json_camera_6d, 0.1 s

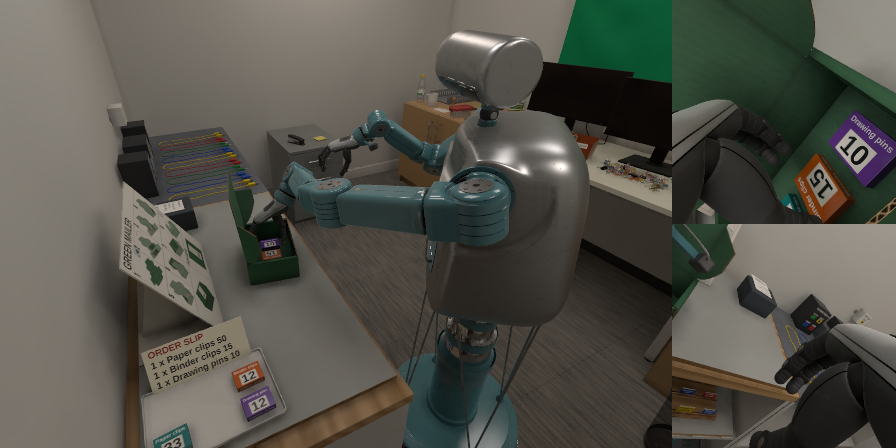R -11 -190 1249, -24 81 54, -96 -26 -4, 50, tips 14 14 124, 21 79 126, 4 79 125. L -201 59 1080, 7 94 33, 96 -15 22, 64, tips 15 -7 124, 21 -87 125, 4 -86 125. Base. Camera 1493, -1 -84 -54
{"right": {"position": [-0.011, -0.190, 1.249], "rotation": [-0.103, 0.527, -0.843, -0.965, -0.260, -0.044], "gripper": 0.050, "thumb": [0.014, 0.014, 0.124], "index": [0.021, 0.079, 0.126], "middle": [0.004, 0.079, 0.125]}, "left": {"position": [-0.201, 0.059, 1.080], "rotation": [-0.255, -0.299, 0.920, 0.964, -0.149, 0.219], "gripper": 0.064, "thumb": [0.015, -0.007, 0.124], "index": [0.021, -0.087, 0.125], "middle": [0.004, -0.086, 0.125]}, "base": [0.000, 0.000, 0.000]}

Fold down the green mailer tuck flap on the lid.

{"right": {"position": [-0.011, -0.190, 1.249], "rotation": [-0.104, 0.527, -0.843, -0.965, -0.260, -0.044], "gripper": 0.050, "thumb": [0.015, 0.014, 0.124], "index": [0.022, 0.080, 0.125], "middle": [0.004, 0.079, 0.125]}, "left": {"position": [-0.201, 0.057, 1.078], "rotation": [-0.255, -0.297, 0.920, 0.964, -0.151, 0.219], "gripper": 0.065, "thumb": [0.015, -0.007, 0.124], "index": [0.021, -0.086, 0.125], "middle": [0.004, -0.086, 0.125]}, "base": [0.000, 0.000, 0.000]}
